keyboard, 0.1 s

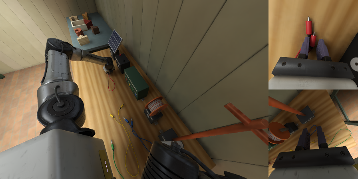R 135 343 -34, 48 88 1, 2 0 -100, 23. L -251 662 637, -23 92 31, 81 0 59, 23. Base. Head 63 57. Camera 680, 0 84 54, 100 0 0

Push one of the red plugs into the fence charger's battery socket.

L> x23
